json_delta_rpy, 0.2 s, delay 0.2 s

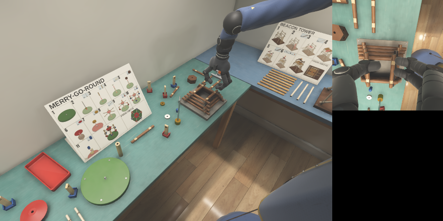R 762 -24 120, 1 0 -100, -90 -43 -1, 31, tips 0 -28 159, 15 26 160, -15 26 161. Base. Camera 81 534 783, 64 -25 -72, -35 -94 1

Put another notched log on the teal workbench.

{"arm": {"position": {"x": -5.2, "y": 5.5, "z": -16.3}}}
